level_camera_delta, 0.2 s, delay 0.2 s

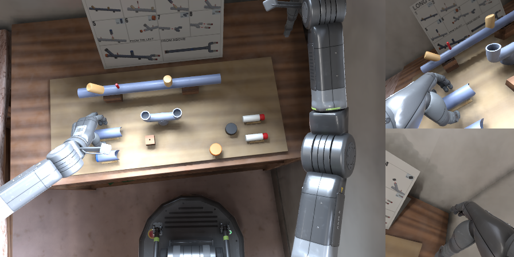R 262 743 479, 1 100 5, 10 -5 99, 96, tips 15 -12 123, 21 106 124, 4 106 125, -13 107 122, -28 104 102. L -290 985 194, 17 99 2, 11 0 -99, 55, tips 15 -12 125, 24 -81 125, 6 -82 125, -10 -41 66, -21 -40 60. Base. Camera 1019, 1 98 21, 100 -1 0

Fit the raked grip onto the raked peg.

R500500500500500500500t500500500i500500500r500500500 L499500500500500500478t500488500i500513500m500513500r500500500l500500500 B500500500
